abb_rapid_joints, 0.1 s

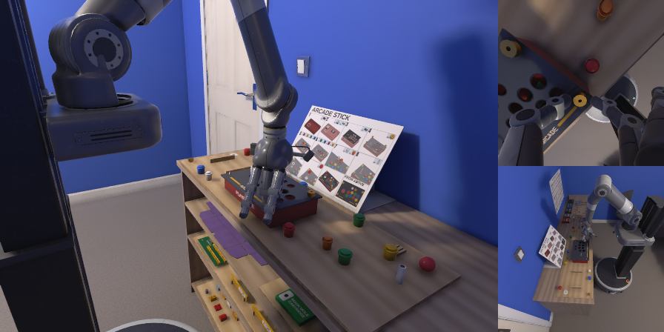R joints -15 45 -32 130 60 28 65, 435 -105 97, 0 -1 -100, -83 -56 0, 33, tips 0 -29 175, 30 121 160, 0 27 178, -30 123 159. Torso joints 870. Base. Camera -5 -688 477, 49 79 -36, 85 -53 1
MoveAbsJ [-15.0,45.1,-32.4,129.8,60.0,27.8,64.6], vmax, fine, tool0;
g_MoveTo 33.4;
Set_thumb [0.0,-29.4,175.5];
Set_index [30.3,121.1,160.0];
Set_middle [0.0,27.3,178.0];
Set_ring [-30.3,122.6,158.9];
Set_torso [870.5];
Set_base [0.0,0.0,0.0];

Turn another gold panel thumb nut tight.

MoveAbsJ [-9.0,43.0,-26.3,129.6,53.6,23.8,44.1], vmax, fine, tool0;
Set_thumb [0.0,-30.0,175.4];
Set_index [30.3,123.7,158.0];
Set_middle [0.0,27.5,178.0];
Set_ring [-30.3,124.3,157.2];
Set_base [0.1,0.0,0.0];
